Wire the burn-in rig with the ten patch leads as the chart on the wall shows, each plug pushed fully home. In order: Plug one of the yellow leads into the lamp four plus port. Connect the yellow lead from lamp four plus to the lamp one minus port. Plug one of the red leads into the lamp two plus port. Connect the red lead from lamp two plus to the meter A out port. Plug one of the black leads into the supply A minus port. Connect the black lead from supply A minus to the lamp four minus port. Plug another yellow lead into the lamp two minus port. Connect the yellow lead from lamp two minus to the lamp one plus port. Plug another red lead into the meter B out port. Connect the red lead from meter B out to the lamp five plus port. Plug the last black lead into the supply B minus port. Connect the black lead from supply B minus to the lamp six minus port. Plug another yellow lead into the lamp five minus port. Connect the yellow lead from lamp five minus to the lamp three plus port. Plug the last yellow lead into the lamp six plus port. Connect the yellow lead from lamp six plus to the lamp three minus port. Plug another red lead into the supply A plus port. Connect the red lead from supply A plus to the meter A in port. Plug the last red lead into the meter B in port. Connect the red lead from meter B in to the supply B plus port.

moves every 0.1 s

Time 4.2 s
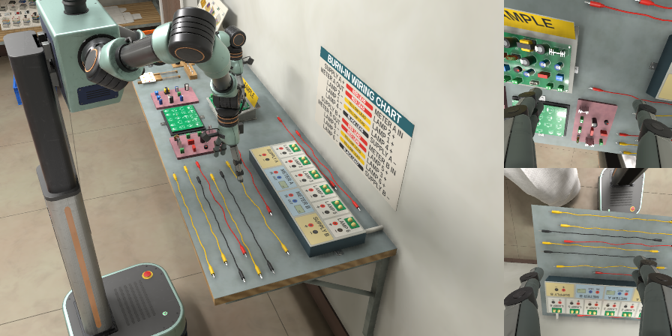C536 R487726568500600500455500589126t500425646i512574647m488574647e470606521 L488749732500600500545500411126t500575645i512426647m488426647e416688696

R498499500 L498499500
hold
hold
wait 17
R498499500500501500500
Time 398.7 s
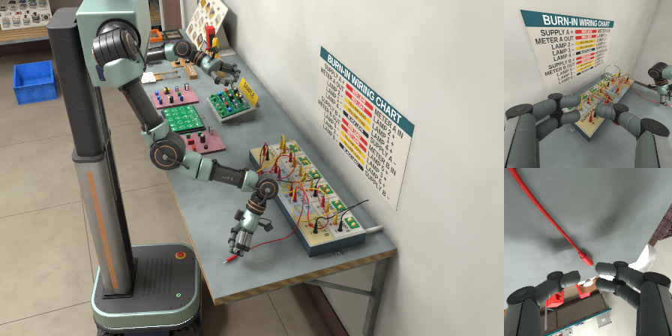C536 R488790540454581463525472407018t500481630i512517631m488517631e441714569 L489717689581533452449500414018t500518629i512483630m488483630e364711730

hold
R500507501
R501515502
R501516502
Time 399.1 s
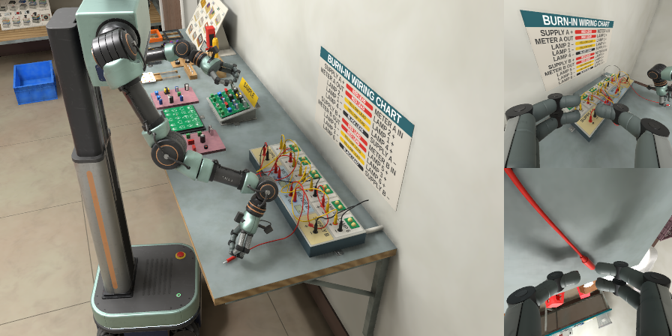C536 R488793540454581464525472407018t500481630i512517631m488517631e443714570 L489717689581533452449500414018t500518629i512483630m488483630e364711730

R500511501500500500500
R499507501
R499505500
hold
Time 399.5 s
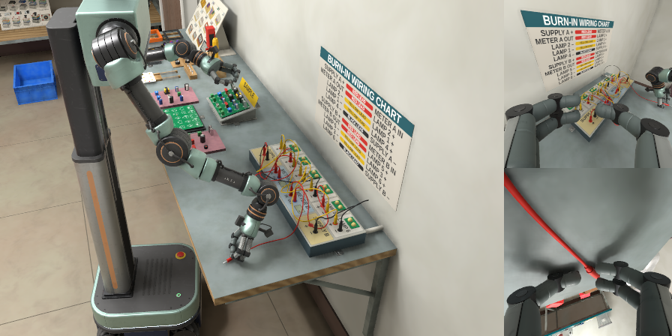C536 R489796540454581464525473407017t500483629i512517631m488517631e446712571 L489717689581532452449500414018t500518629i512483630m488483630e364711730

Rt500504500i500495500m500495500
hold
Ri500495500m500495500
R500503498t500504501i500495500m500495500
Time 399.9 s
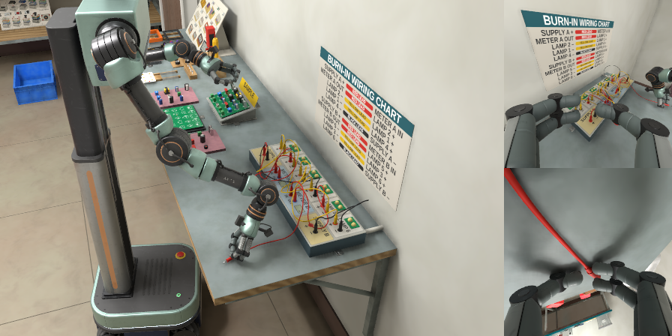C536 R489796541454581464525474407011t500485629i512513631m488513631e446712571 L489717689581532452449500414018t500518629i512483630m488483630e364711730

Ri500495500m500495500
Rt500504500i500495500m500495500
Rt500504500i500495500m500495500
Rt500505500i500495500m500496500
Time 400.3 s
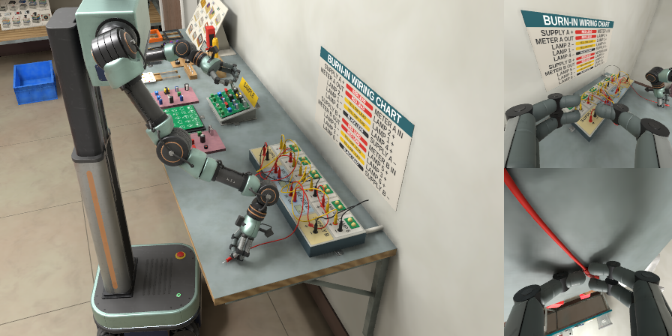C536 R489796541454581464525473407003t500488630i512509630m488508631e446712571 L489717689581532452449500414018t500518629i512483630m488483630e364711730

Rt500504500
Rt500505496i500497498m500496497
Rt500510491i500492495m500493494
Rt500514487i500488492m500489492
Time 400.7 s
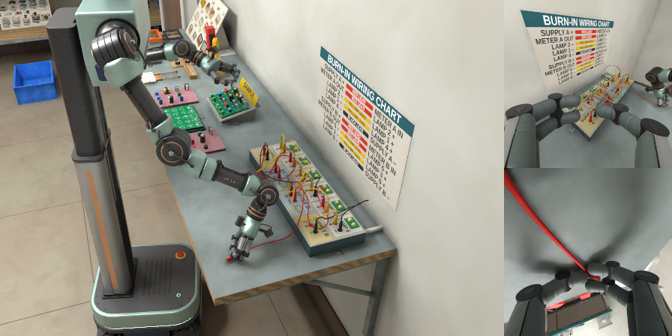C536 R489796540454581463525472407000t500491630i512508630m488503629e446712571 L489717689581532452449500414018t500518629i512483630m488483630e364711730

R499499500t500514490i500486493
R499493500t500512492m500493496
R498485500t500511493i500489495m500494497
R498479500t500508495i500491497m500496499
